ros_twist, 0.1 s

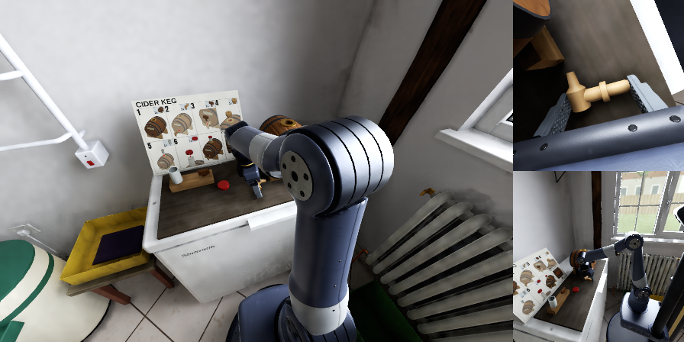R 459 64 32, -2 -24 -97, -100 5 0, 80. Base. Head -10 42. Camera 24 140 504, 73 -12 -67, -17 -99 0

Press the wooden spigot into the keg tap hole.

twist: {linear: {x: -0.015, y: 0.009, z: 0.040}, angular: {x: 0.14, y: 0.08, z: 0.58}}
gripper: {position: 0.070}
cmd_vel: {linear: {x: 0.000, y: 0.000}, angular: {z: 0.00}}
head: {pan: 0.00, tilt: 0.00}
